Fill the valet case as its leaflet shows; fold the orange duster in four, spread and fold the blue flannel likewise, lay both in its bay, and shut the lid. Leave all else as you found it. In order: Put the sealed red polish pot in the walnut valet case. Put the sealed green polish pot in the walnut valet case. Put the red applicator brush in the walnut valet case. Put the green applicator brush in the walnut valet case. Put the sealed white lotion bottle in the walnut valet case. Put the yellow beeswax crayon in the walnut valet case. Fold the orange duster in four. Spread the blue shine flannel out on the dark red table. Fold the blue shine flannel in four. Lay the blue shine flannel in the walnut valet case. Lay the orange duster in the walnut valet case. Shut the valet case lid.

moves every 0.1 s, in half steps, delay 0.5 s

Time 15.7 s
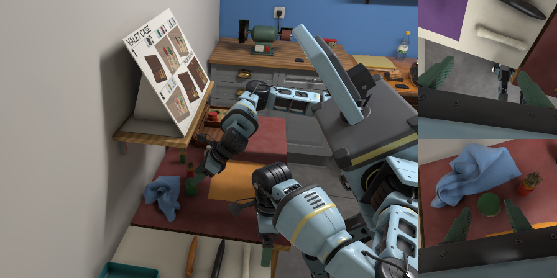C531 R491684493440579510517500599058e550633560 L540673408500600500506500600110e586634348

R480544507
R484532505
R492514502
hold
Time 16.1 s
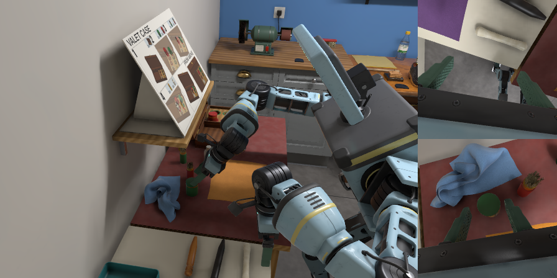C531 R491685493439579510516500599062e550633560 L540673408500600500506500600110e586634348

R500500500
hold
R500500500500500500460
R500500500500500500460
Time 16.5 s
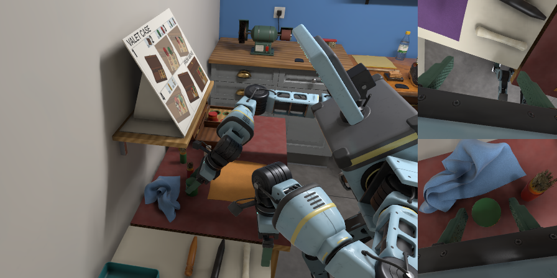C531 R487693495440579510516500599072e550638560 L540673408500600500506500600110e586634348

R500500500500500500460
R500500500500500500460
R500500500500500500490
R500500500500500500490
R510494499500500500490
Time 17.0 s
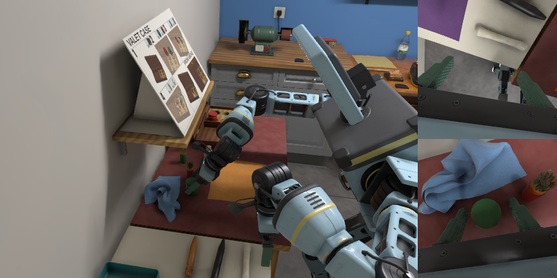C531 R487694495439579510516500599061e550638560 L540673408500600500506500600110e586634348

R530482496
R550468497
R568460504
R563446520
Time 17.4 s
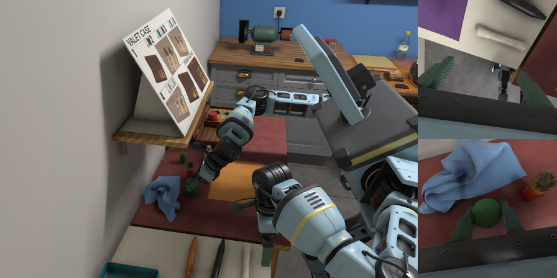C531 R487694495439579510516500599043e550638560 L540673408500600500506500600110e586634348

R537426542
R516420561
R509430578
R507450590
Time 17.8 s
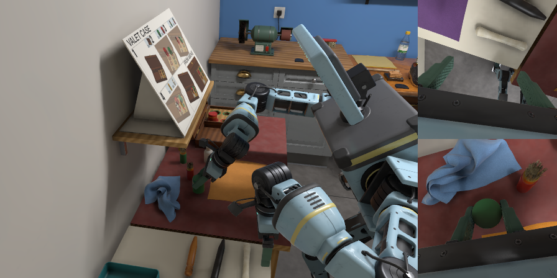C531 R494689494439579510516500599043e550636562 L540673408500600500506500600110e586634348

R506472600
R506488606e551498589
R506496608e557502587
R506500606e561510582
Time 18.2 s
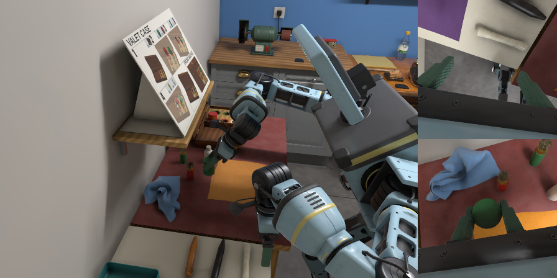C531 R502672507439579510516500599043e556626576 L540673408500600500506500600110e586634348

R506500608e565512576
R506500608
R508500606
R508502606
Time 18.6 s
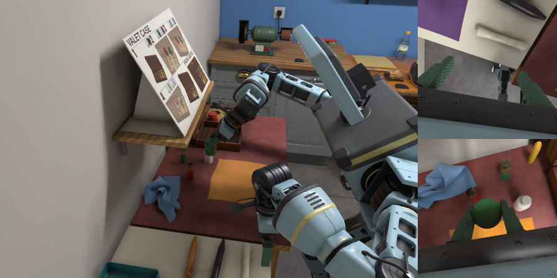C531 R503668529439579510516500599043e566625595 L540673408500600500506500600110e586634348

R506498606
R506498608
R506500608
R506500606e568514532
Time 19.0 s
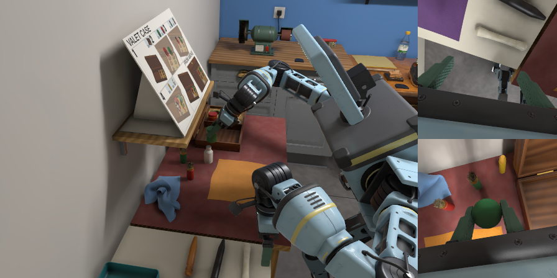C531 R504668550439579510516500599043e577628608 L540673408500600500506500600110e586634348

R506500608e568510528
R506498608
R508500608
R508500606
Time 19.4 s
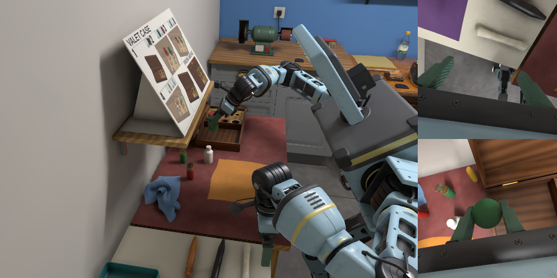C531 R506668573439579510516500599043e593632620 L540673408500600500506500600110e586634348

R506500606
R506500606
R506500608
R508510600
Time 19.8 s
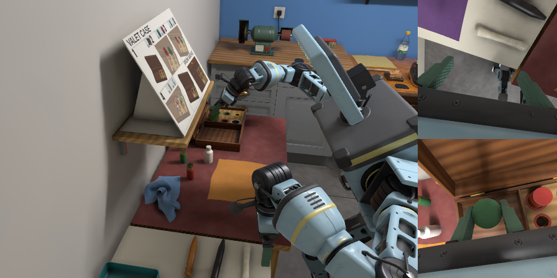C531 R507668597439579510516500599043e607635626 L540673408500600500506500600110e586634348

R507522590
R505536576
R504548562
R505552546
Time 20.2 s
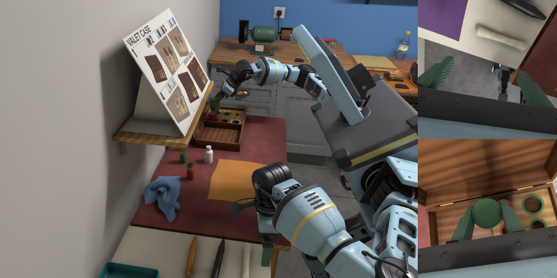C531 R508669623439579510516500599043e617639629 L540673408500600500506500600110e586634348

R504548534
R501532522
R501516510
hold
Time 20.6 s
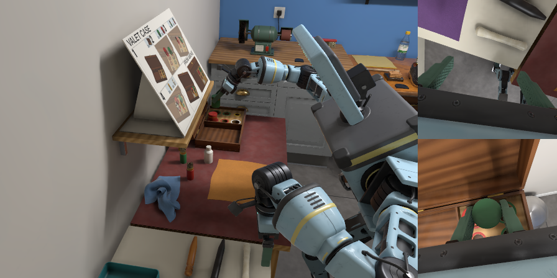C531 R509676640439579510516500599043e620640629 L540673408500600500506500600110e586634348

hold
hold
R498502498
R498506498
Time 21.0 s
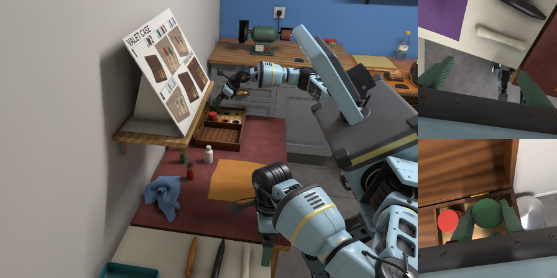C531 R510683645439579510516500599043e620642629 L540673408500600500506500600110e586634348

R498510500
R500512500
R500512500
R500510500
R500514500
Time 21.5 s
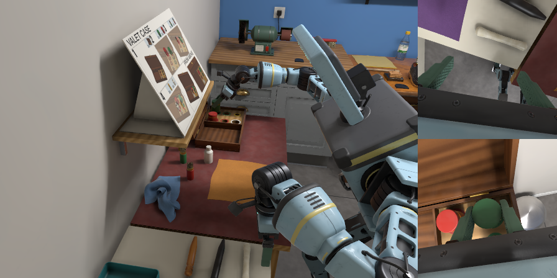C531 R509684645439579510516500599043e620642629 L540673408500600500506500600110e586634348

R500518500
R502520500
R502516500
R500510500
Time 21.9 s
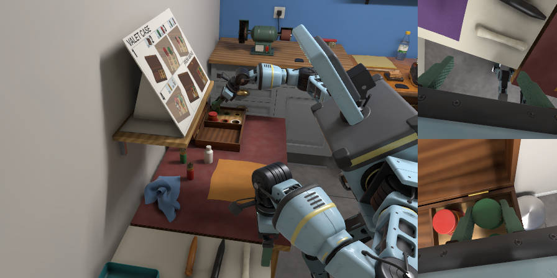C531 R509686645439579510516500599043e620642629 L540673408500600500506500600110e586634348

hold
hold
hold
R500500500500500500515
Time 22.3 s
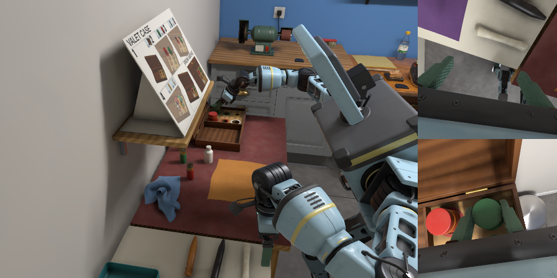C531 R509690645439579510516500599043e620643629 L540673408500600500506500600110e586634348

hold
hold
hold
R512494497
R528482494500500498500
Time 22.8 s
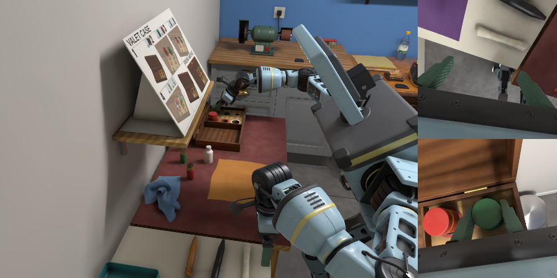C531 R509691645439579510516500599046e620643629 L540673408500600500506500600110e586634348

R551474489500500496500
R575474479500500494500
R568466462498500492500
R531446444498500492500
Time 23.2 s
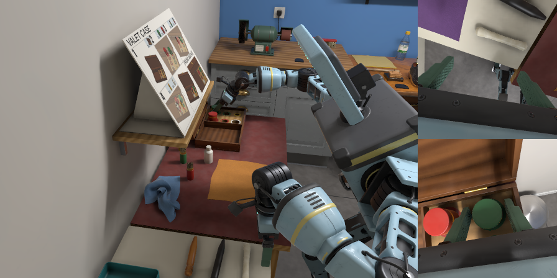C531 R510691645439579510516500599058e621643629 L540673408500600500506500600110e586634348

R498446426498500492500
R483466409498500492500
R480486399500500492500
R480496397500500492500
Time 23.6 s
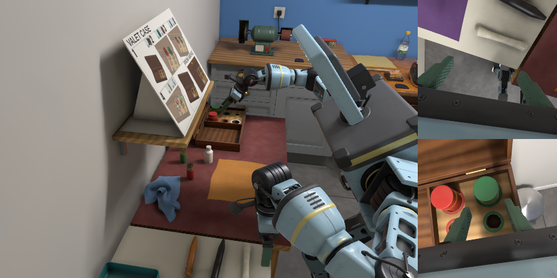C531 R524685640442581510516500599058e633642630 L540673409500600500506500600110e586634348

R478500397500500494500
R478500397498500494500
R480502397498500494500
R480502397500498494500
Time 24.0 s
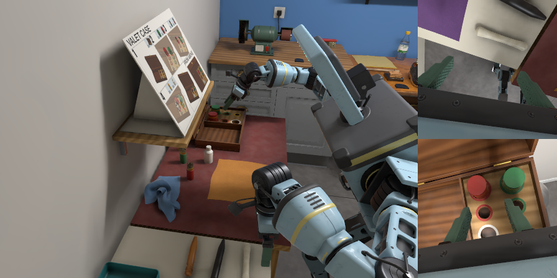C531 R522677621447584509516500599058e627641630 L540673408500600500506500600110e586634348

R478502397500498492500
R478500399498500492500
R480500397498500494500
R480500397500500494500
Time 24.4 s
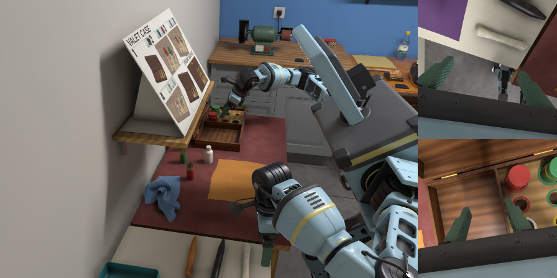C531 R517677599451587508517500599058e613641628 L540673408500600500506500600110e586634348

R478500397500500494500
R478500397498500494500
R480502397498500494500
R480502399500500494500
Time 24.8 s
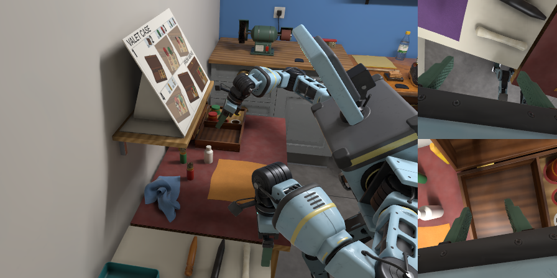C531 R514677579455589508516500599058e600640624 L540673408500600500506500600110e586634348

R478502399500500494500
R478500397498500494500
R480506399498498494500
R480518405500498494500
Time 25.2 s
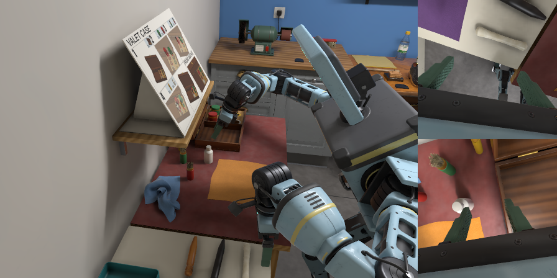C531 R509677554460591507517500599058e578640610 L540673408500600500506500600110e586634348

R483536415500500496500e464430432
R486552427e474432441
R487554445
R494556460
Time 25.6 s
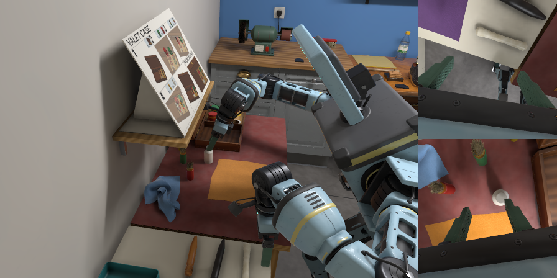C531 R505677534464593506517500599058e566639598 L540673408500600500506500600110e586634348

R495538478
R498516492
hold
hold
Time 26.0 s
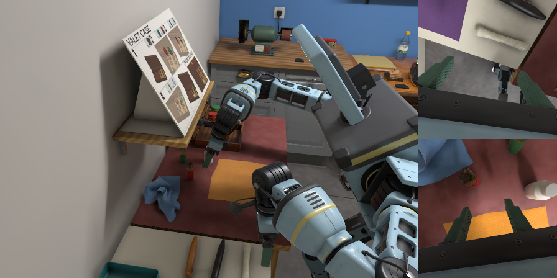C531 R501687515466594507516499599058e556632580 L540673408500600500506500600110e586634348

R500500500
R490502503500500498497
R470506506500500498497
R454510509
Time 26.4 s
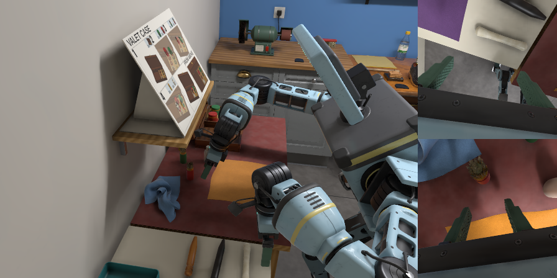C531 R501692513466594506516500599058e555635578 L540673408500600500506500600110e586634348

R444512509
R444512509
R450510509
R464506506
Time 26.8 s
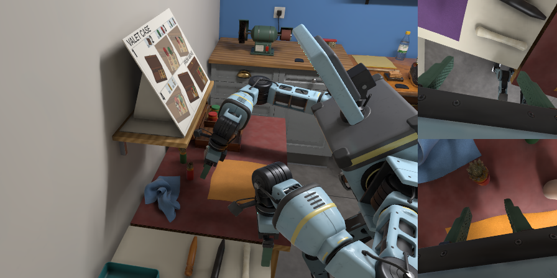C531 R499693513467594506516500599055e555635578 L540673408500600500506500600110e586634348

R484502503
hold
hold
hold
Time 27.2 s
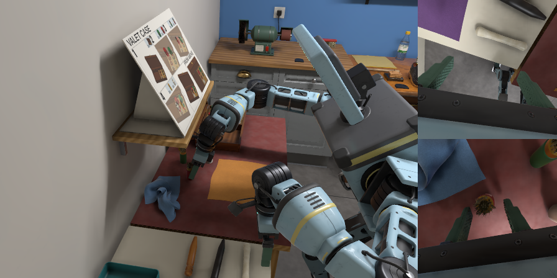C531 R486695515467594506516500599055e553638572 L540673408500600500506500600110e586634348

R500500500498500500460
R500500500498500500460
R500500500500500500460
R500500500500500500460
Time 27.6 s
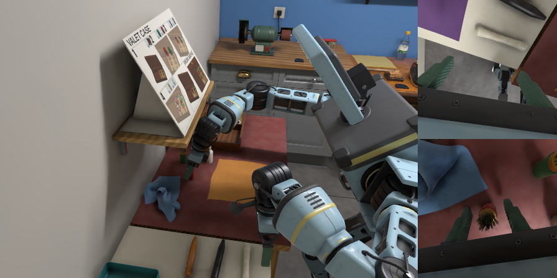C531 R484696516467594506516500599055e552638571 L540673408500600500506500600110e586634348

hold
hold
R504498500
R520488497
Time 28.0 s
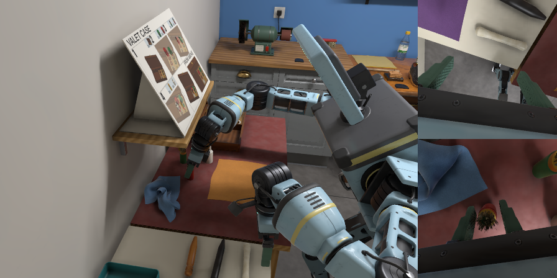C531 R484696516467594505516500599028e552638572 L540673408500600500506500600110e586634348

R540478494
R570480490
R592482491
R585462509
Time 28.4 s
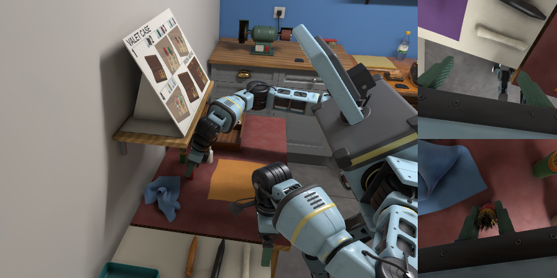C531 R485696516467594505516501599027e553638572 L540673408500600500506500600110e586634348

R564436530
R539422550
R520422563e537456550
R511436579500502498500
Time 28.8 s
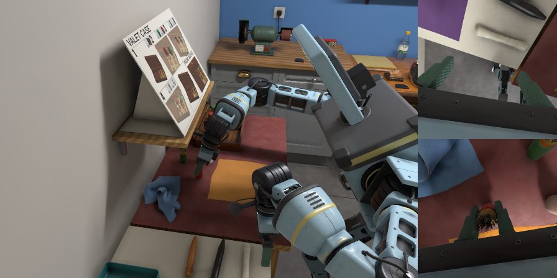C531 R498692514466594505516501599027e555635578 L540673408500600500506500600110e586634348

R512456595500504500500
R514478603500506500500
R514492607502506500500
R514500607502506500500
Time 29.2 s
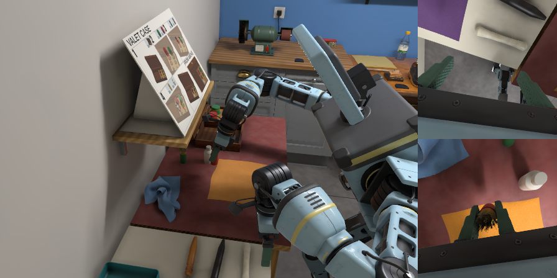C531 R508677524466594505516501599027e562627590 L540673408500600500506500600110e586634348

R514500607500506500500
R514500607500506500500e567512554
R514502607500506498500e565510546
R514500607500506500500e567512542
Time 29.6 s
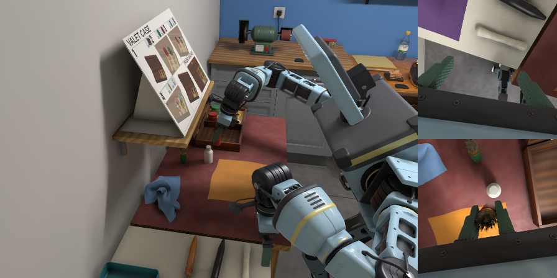C531 R511670545466594506520500598027e574627605 L540673408500600500506500600110e586634348

R514500607500506500500
R514500607502508500500
R514502607502508500500
R514502607500506500500
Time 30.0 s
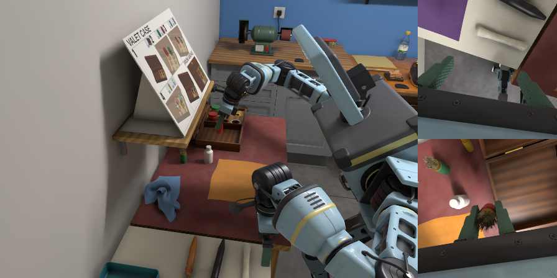C531 R514671569467594507524501597027e588630617 L540673408500600500506500600110e586634348

R514504603500506500500
R514518595
R511532585502504500500
R510544568
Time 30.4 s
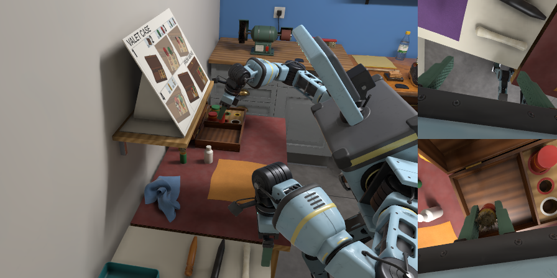C531 R517671592467594509529500596027e601634624 L540673408500600500506500600110e586634348

R507550552500502500500
R506550540
R504542530
R503524514
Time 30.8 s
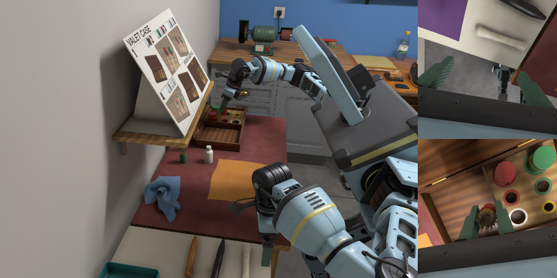C531 R519673611467594510531501595027e609636627 L540673408500600500506500600110e586634348

R500508504
R500500500
hold
hold
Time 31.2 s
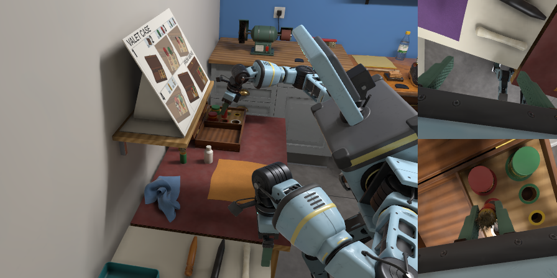C531 R520684622468594511533501595027e614640628 L540673408500600500506500600110e586634348

R502504498
R504508498
R502510498e504496502
R500510498e502496502
R500512498e500498500
R500514500
